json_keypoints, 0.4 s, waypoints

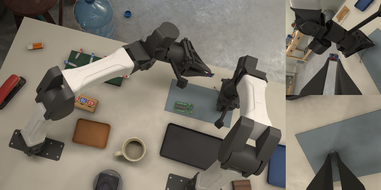R 373 -329 18, -2 0 -100, 8 100 0, 13. L 424 -213 211, 17 -91 -37, -46 26 -85, 17. Camera 115 -81 943, 24 5 -97, 27 -96 1
{"right": {"points": [375.2, -329.9, 138.0, 371.8, -345.8, 18.0, 374.4, -313.0, 18.1]}, "left": {"points": [403.4, -103.1, 255.4, 415.4, -208.0, 195.4, 432.4, -217.5, 226.7]}}

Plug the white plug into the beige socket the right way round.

{"right": {"points": [376.3, -330.1, 135.9, 373.0, -346.4, 15.9, 375.6, -313.4, 15.9]}, "left": {"points": [403.3, -103.2, 255.5, 417.8, -209.3, 199.7, 430.2, -216.2, 222.5]}}
